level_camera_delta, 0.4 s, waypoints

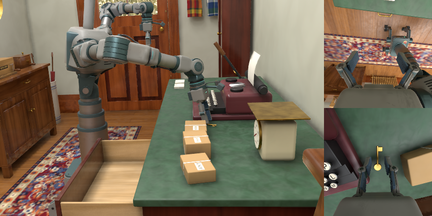R 161 442 1318, 22 97 -10, -39 -1 -92, 35. L -91 208 2078, 0 100 0, -2 0 -100, 96. Base. Camera 1229, -1 28 96, 100 5 0

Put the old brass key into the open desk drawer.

R488490505504478516500 L500500500500500500500
